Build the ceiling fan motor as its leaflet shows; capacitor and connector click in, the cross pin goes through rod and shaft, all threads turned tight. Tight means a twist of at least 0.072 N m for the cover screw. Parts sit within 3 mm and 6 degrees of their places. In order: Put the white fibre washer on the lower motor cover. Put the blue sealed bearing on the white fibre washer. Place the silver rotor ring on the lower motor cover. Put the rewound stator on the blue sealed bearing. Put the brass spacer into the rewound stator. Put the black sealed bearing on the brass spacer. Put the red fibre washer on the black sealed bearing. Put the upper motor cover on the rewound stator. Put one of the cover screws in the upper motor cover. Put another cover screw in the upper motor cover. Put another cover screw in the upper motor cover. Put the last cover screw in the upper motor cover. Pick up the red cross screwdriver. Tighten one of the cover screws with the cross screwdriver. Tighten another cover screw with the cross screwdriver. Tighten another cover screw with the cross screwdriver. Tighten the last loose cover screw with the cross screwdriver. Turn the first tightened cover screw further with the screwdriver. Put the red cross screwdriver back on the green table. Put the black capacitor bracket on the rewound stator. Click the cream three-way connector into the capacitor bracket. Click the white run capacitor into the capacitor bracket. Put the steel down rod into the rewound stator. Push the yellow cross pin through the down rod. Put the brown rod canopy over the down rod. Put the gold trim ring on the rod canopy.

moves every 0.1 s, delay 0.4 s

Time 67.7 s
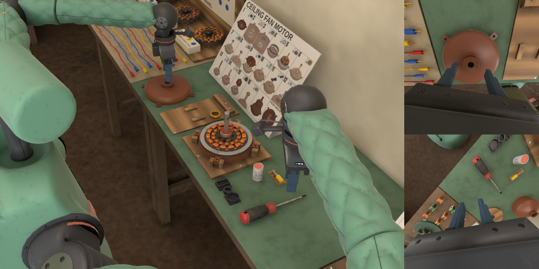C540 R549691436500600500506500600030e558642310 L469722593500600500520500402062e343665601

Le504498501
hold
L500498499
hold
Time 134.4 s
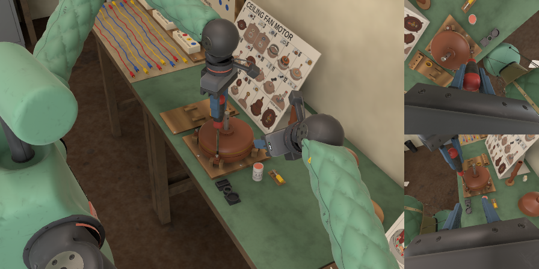C540 R537679459466564569590500544046e557662297 L510685495500600501467501406029e423617586

L499499501500440499500e496476484
L498498501500441499500
L498498501500440500500e495474480
L498499500500440500500
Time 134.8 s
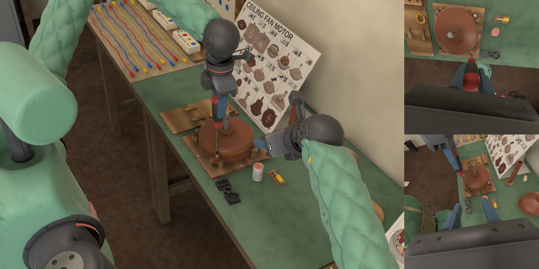C540 R537679459466564569590500544046e557662297 L510685495499600501551501414029e420607580

L499498500501440500500e496471474
L499500500501449499500
L498504501500470499500
L498507501
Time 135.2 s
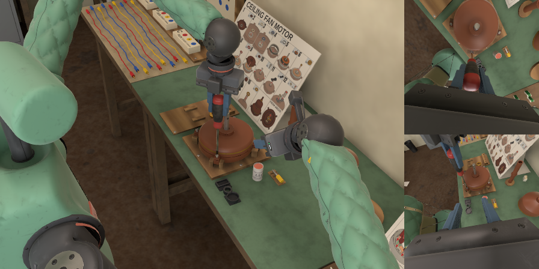C540 R537679459466564569590500544046e557662297 L510686495498600500598502482029e416596572

hold
L499503501500500500500
hold
hold
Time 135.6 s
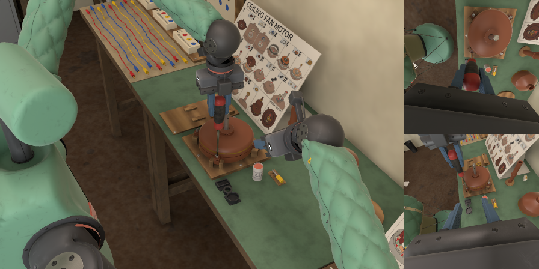C540 R537679459466564569590500544046e557662298 L510687495499600500596501529029e414589566

L499503500500525500500e511514511
L499503500500550500500
L499503501499564500500e516535528
L499503501499565500500
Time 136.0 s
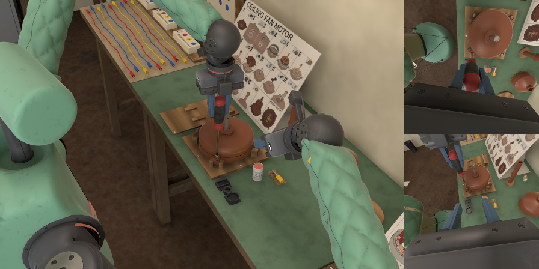C540 R537679459466564569590500544046e557662298 L510687495499600500596501529029e415589566

L499503501499564500500e514534523
L499503500500564500500
L499503500500564500500e513531519
L499503500500565500500
